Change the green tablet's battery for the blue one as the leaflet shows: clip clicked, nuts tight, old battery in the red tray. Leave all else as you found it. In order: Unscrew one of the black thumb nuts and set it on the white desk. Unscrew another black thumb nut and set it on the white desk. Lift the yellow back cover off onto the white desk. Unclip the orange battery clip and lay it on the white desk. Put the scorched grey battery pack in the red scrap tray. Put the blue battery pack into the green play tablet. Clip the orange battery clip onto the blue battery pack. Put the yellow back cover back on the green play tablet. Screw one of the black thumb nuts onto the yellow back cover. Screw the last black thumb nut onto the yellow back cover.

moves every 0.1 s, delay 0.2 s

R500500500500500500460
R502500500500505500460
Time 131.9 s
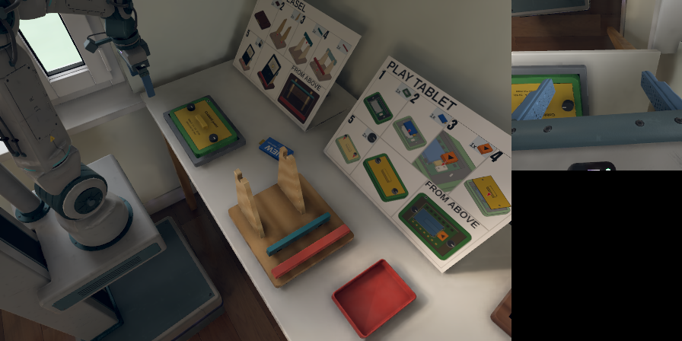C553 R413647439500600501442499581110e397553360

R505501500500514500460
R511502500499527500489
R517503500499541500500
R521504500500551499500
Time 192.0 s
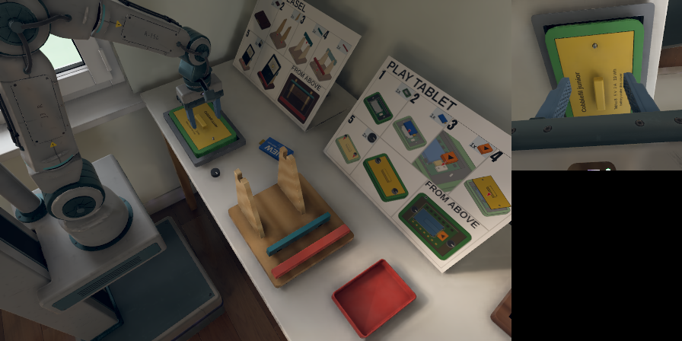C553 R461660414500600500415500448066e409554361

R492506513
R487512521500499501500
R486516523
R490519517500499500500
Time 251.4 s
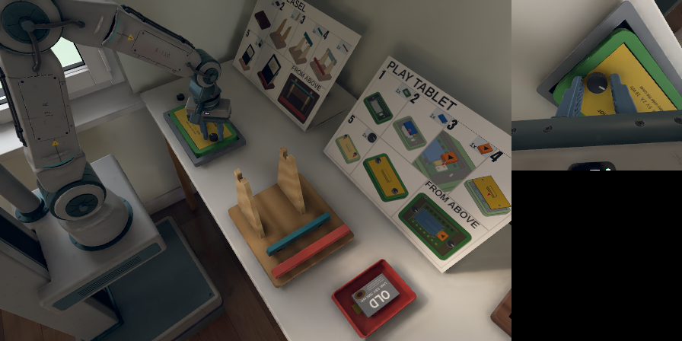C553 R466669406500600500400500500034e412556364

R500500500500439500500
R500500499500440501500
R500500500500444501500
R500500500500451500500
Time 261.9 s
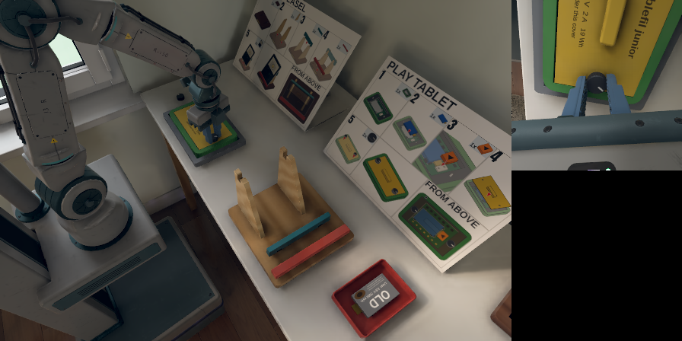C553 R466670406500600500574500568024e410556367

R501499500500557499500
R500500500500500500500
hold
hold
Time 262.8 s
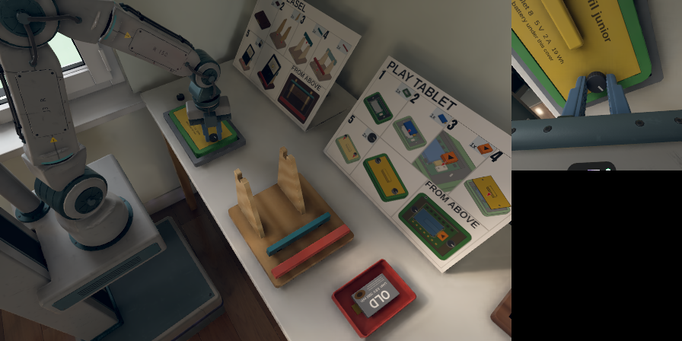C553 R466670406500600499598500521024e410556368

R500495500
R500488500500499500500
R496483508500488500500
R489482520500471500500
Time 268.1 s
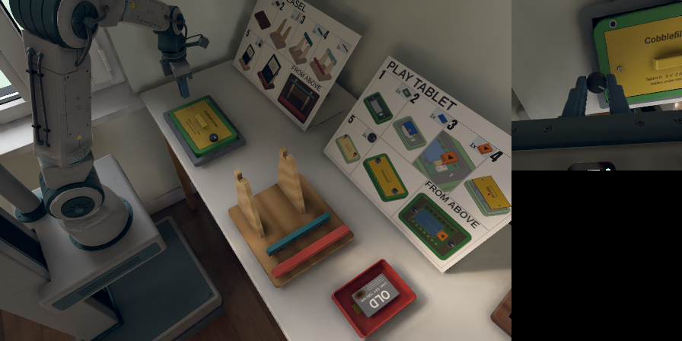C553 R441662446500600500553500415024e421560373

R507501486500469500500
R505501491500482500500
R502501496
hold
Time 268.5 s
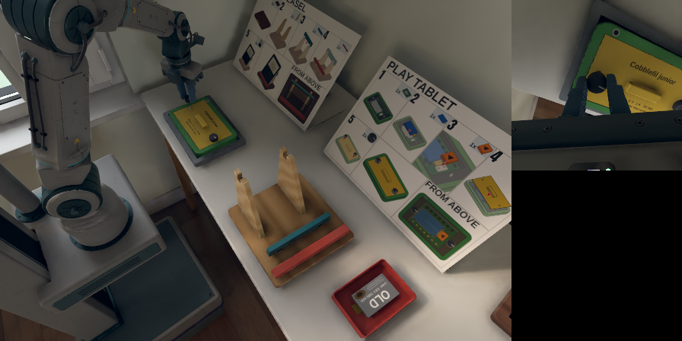C553 R445662440500600500589500455024e422559368

hold
R499507500
R499513500
R499515500
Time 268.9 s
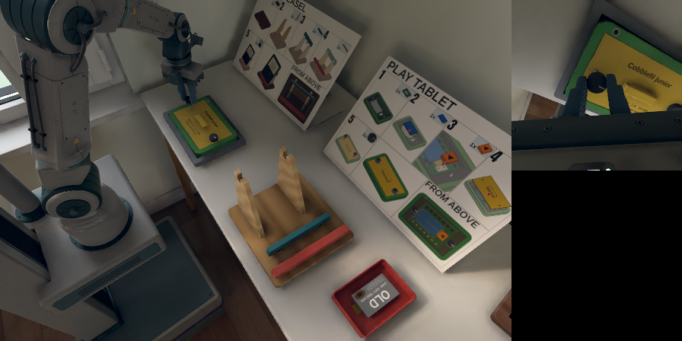C553 R445662439500600500590500457024e422559367

R499511500
R499509500500499500500
R500508500
hold
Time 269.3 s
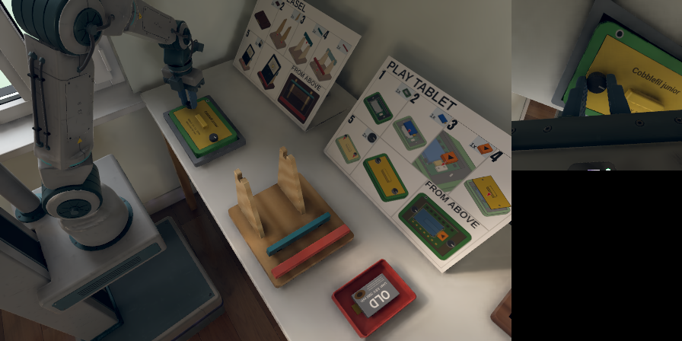C553 R444668439500600500591500458024e425560369

hold
R500501500500519500500
R500501500500538500500
R500501500500553500500
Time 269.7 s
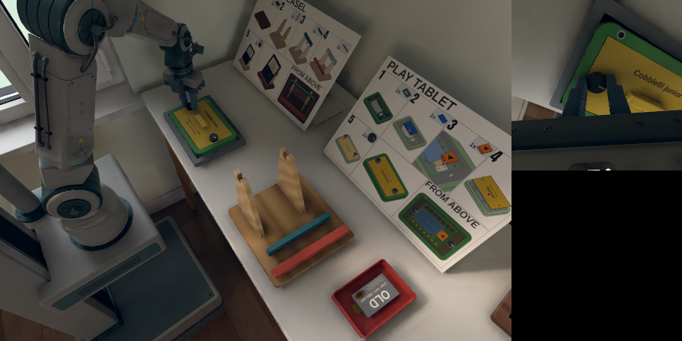C553 R444669439500600500587500451024e425560370

R500501500500560500500
R500501500500563499500
R500501500499564499500
R500501500499564500500
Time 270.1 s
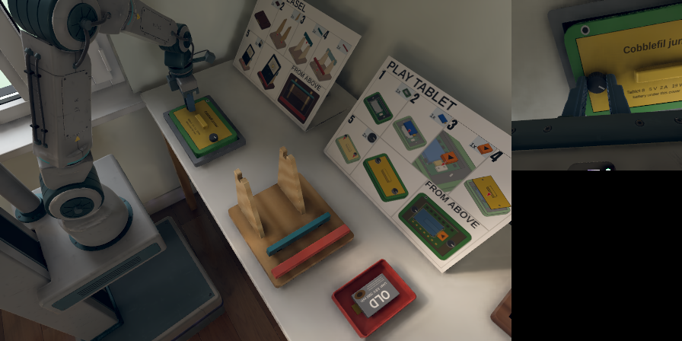C553 R444669439500600500536500407024e422560371

R500501500500564500500
R500501500500564500500
R500501500499564500500
R500501500499564500500
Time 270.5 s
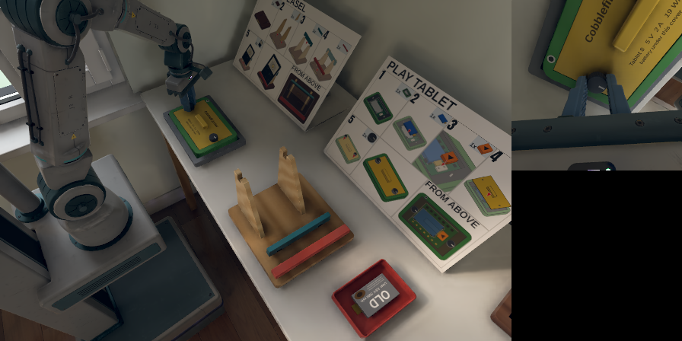C553 R444669439500600500451500413024e418559373

R500501500500564500500
R500501500500564500500
R500501500500563500500
R500501500499563499500
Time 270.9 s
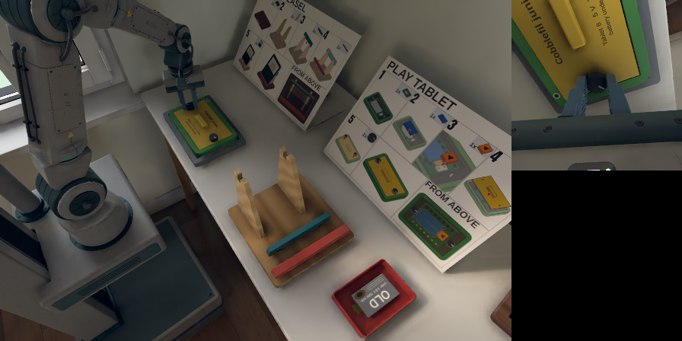C553 R444669439500600500401500484024e415559375

R500501500499564499500
R500501500500564500500
R500501500500564499500
R500501500500564499500
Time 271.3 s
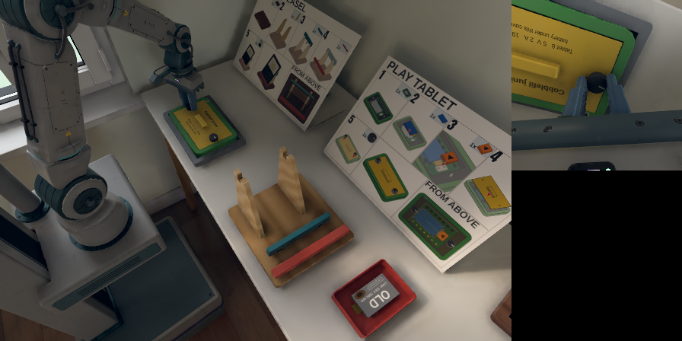C553 R444669439500600500425500567024e412558377

R500501500500564499500
R500501500500564500500
R500501500500564500500
R500501500500564500500
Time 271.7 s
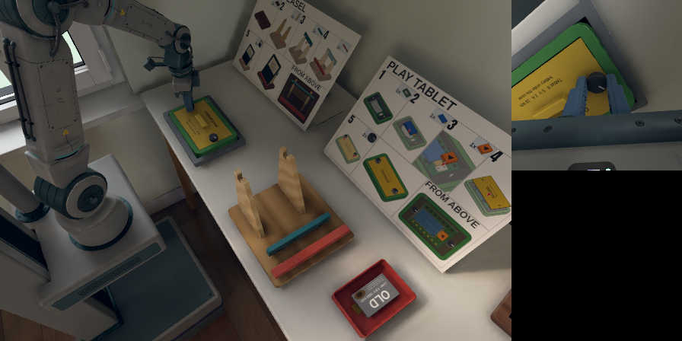C553 R444669439500600500505500600024e409558378

R500501500500563499500
R500502500500563499500
R500502500500564500500
R500502500500564500500
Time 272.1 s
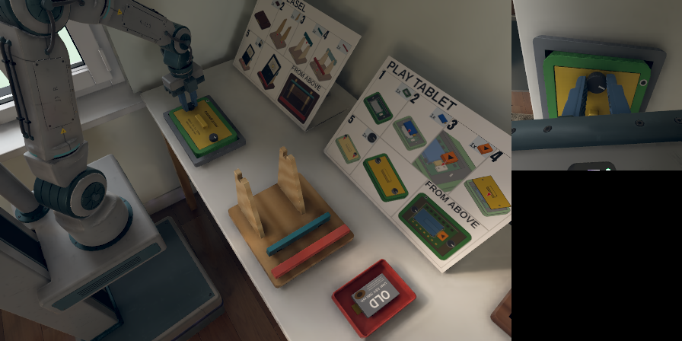C553 R444669439500600500580500560024e407558379

R500502500500561500500
R500502500500546500500
R500501500499530500500
R500501500499521500500
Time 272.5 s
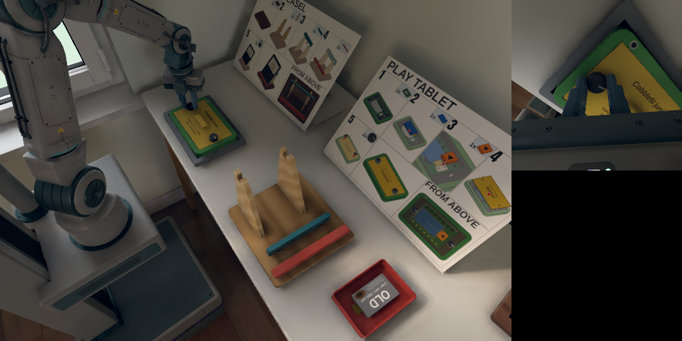C553 R444669439500600500596500473024e404559381

R500502500500519500500e492501506
R500502500500518500500e483503512
R500501500500512500500
Re491502507
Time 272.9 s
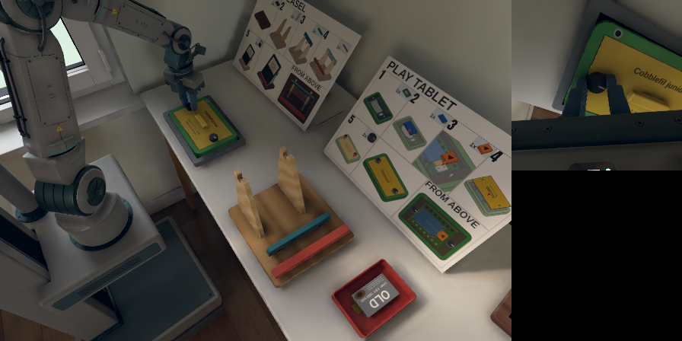C553 R444669439500600500586500449024e402559382

hold
hold
hold
R500501500500499500510
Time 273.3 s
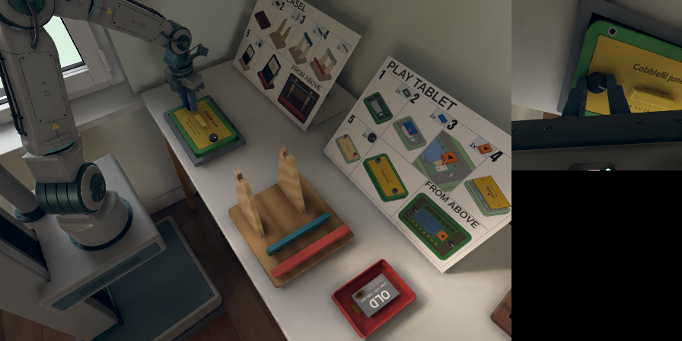C553 R444669439500600500582500443024e398560385

hold
hold
R500500500500500500500
R500500500500492500500
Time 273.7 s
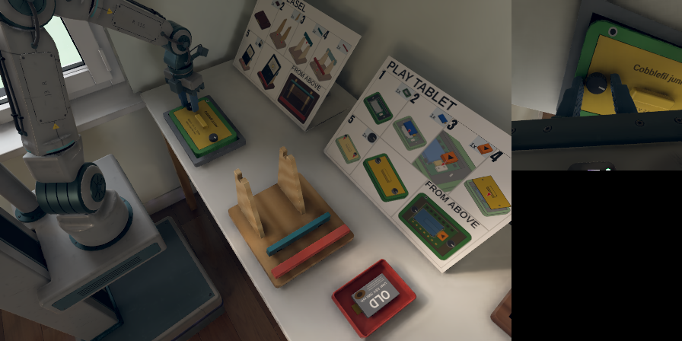C553 R444670439500600500582500443034e398560385

R500500500500474500500
R500500500500456500500
R500500500500444500500
R500500500500439501500
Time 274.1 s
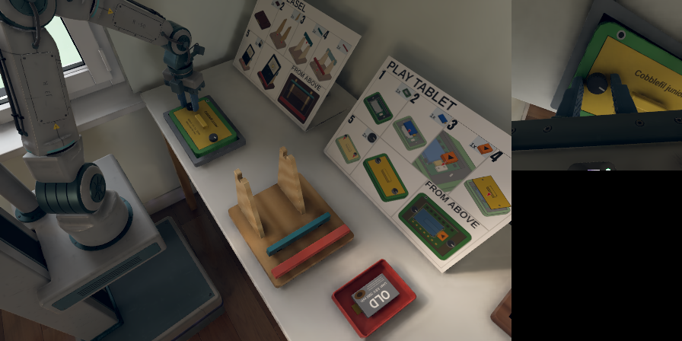C553 R444670439500600500593500463034e398560385

R500499500500437501500
R501499500500436501500
R500500500500436501500
R500500500500436501500
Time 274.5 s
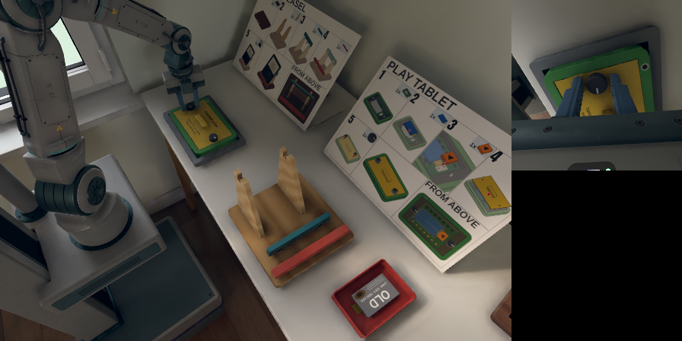C553 R444670439500600500589500546034e402559383

R500500500500437500500
R500499499500436500500
R500500499500436501500
R500500500500436501500
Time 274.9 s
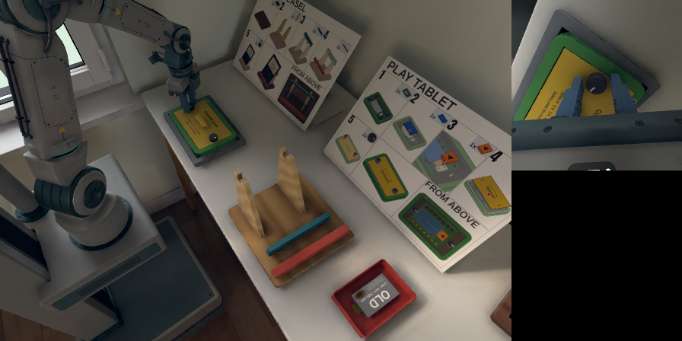C553 R444670439501600500509500600034e406558380

R500500500500437501500
R500500500500436501500
R500500500500436501500
R500500500500436500500
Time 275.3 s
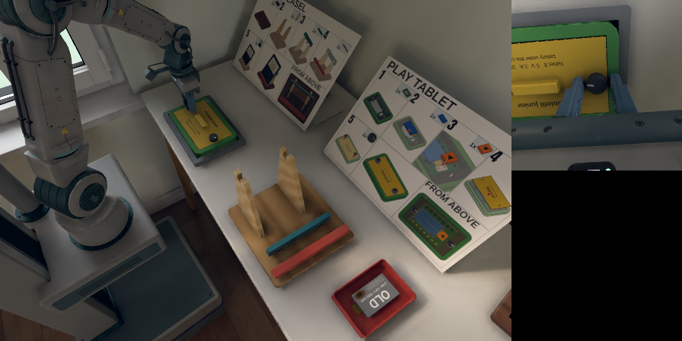C553 R444670439500600500437500578034e408558379

R500500500500437500500
R500500500500436501500
R501500500500436501500
R500500500500436500500
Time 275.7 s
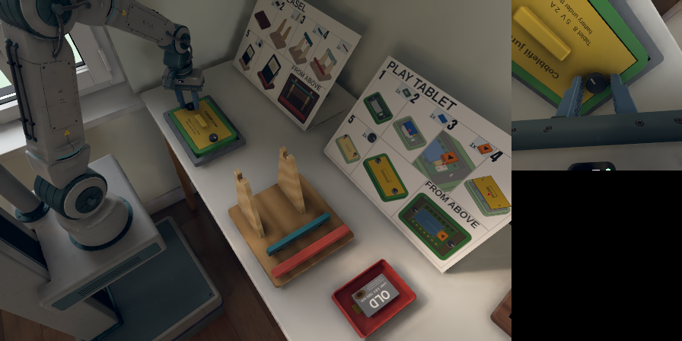C553 R444670439500600500401500488034e412558377

R500499499500436500500
R500500500500436501500
R501500500500437501500e504501498
R500500500500437501500
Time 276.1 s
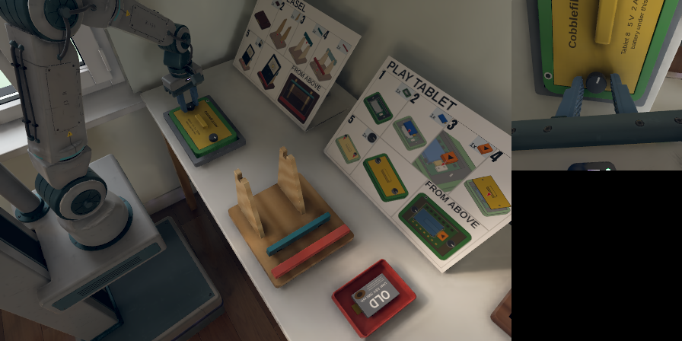C553 R444669439500600500447500415034e415559375

R499499500500436500500
R500499499500436500500
R500500500500436501500
R500500500500441501500
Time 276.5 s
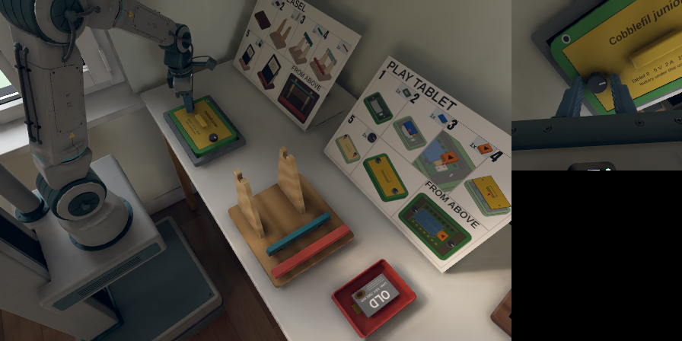C553 R444669439500600499521499402034e416559375

R500500500501452501500
R500500499501462500500
R500500500500474500500e509501495
R500500500500487500500
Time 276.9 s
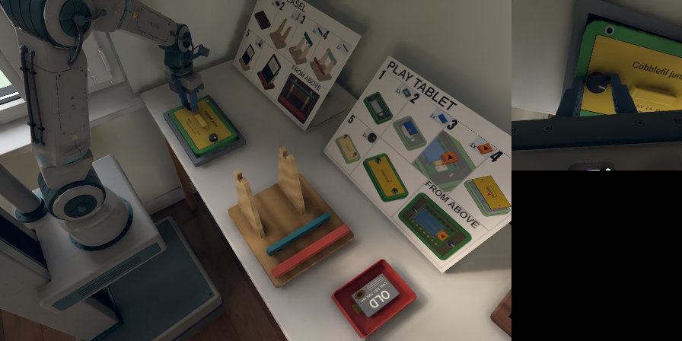C553 R444669439500600500583500444034e419559373

hold
hold
hold
R501500500500501500466
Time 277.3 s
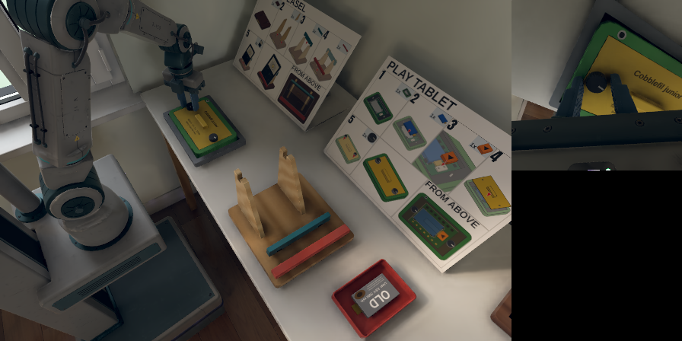C553 R444669439500600500591500459034e421559372

hold
R500500500500500500500
hold
R500500500500504500500
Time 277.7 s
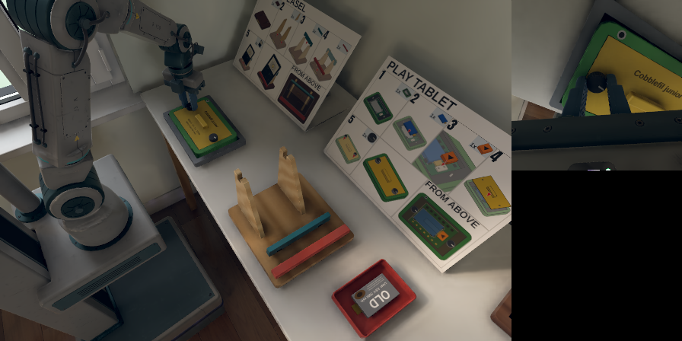C553 R444669439500600500591500458024e421559372

R500500500500520500500
R500500500500538500500
R500500500500553500500
R500500500500560500500
R500500500500563500500
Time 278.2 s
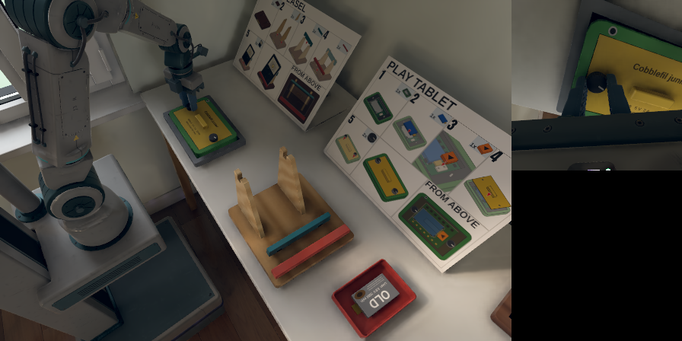C553 R444669439500600500577500436024e420559372

R500500500500564500500
R500500500499564499500
R500500500499564499500
R500500500499564500500
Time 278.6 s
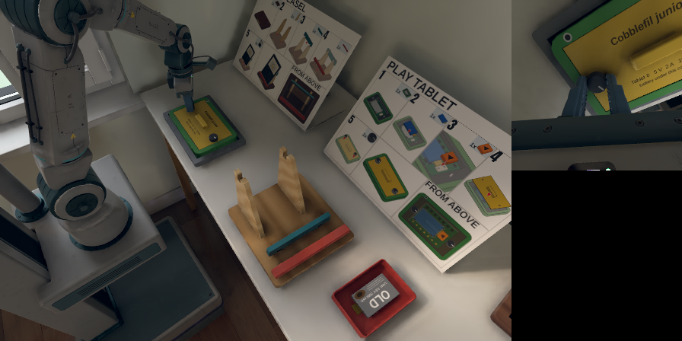C553 R444669439500600500502500400024e417559374

R500500500500564500500
R500500500500564500500
R500500500500564500500
R500500500500564499500
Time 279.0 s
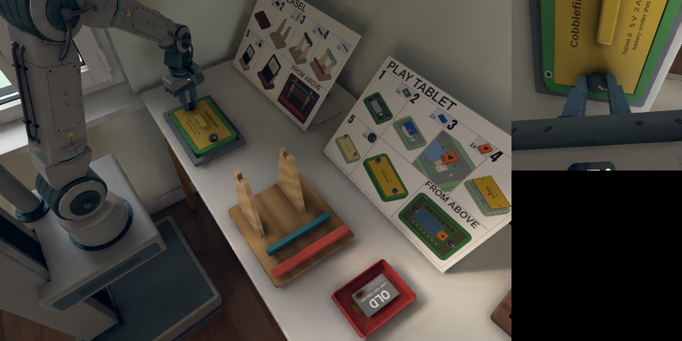C553 R444669439500600500424500435024e414559375

R500500500499564499500
R500500500499564500500
R500500500500564500500
R500500500500563499500
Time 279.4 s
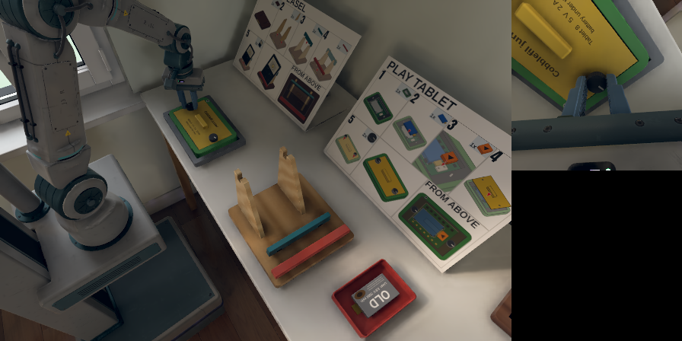C553 R444669439500600500405500530024e411558377

R500500500500563499500
R499501500500564499500
R500501500500564499500
R499501500499564499500
